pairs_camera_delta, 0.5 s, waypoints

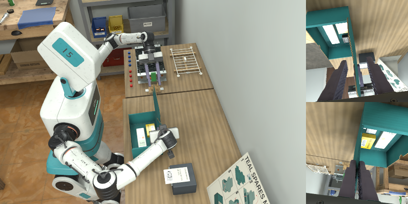R 37 139 1365, -9 -7 99, -98 15 -8, 7. L 9 -99 1478, 15 99 -1, 99 -15 8, 43. Base. Camera 1212, -5 -72 -69

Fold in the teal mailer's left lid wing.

R: position x=+0 y=+6 z=+5 rotation rx=-1.0 ry=+0.0 rz=+0.3 grip=-7 | L: position x=+19 y=+51 z=+80 rotation rx=-5.6 ry=+0.9 rz=-0.4 grip=-17 | base forward=+0 left=+0 turn_left=+0.0
